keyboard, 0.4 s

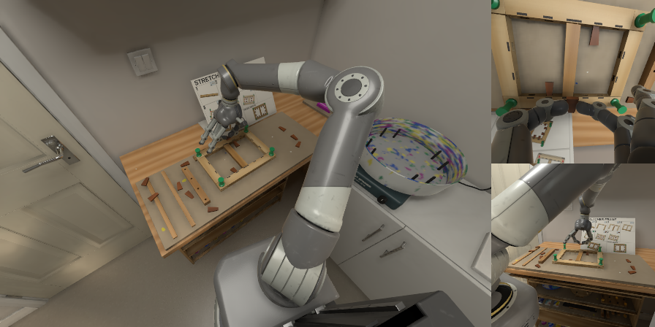R -83 589 624, -13 99 -2, -78 -12 -62, 12, tips 0 -20 158, 30 108 169, 0 15 160, -30 108 170. Camera 691, 0 78 63, 100 0 0

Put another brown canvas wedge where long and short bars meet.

> a48 f28 s43 k2 e1 l2 x12
